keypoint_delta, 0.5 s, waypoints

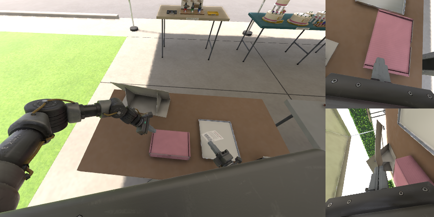R 274 670 237, -41 12 90, 5 99 -11, 0. L -56 688 326, 59 81 -5, -8 0 -100, 0. Base. Head -10 54. Camera 1616, 0 81 59, 100 0 0

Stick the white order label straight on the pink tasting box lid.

R440515558380498379382498381 L500500501500500494501500503 B500500500 E501500
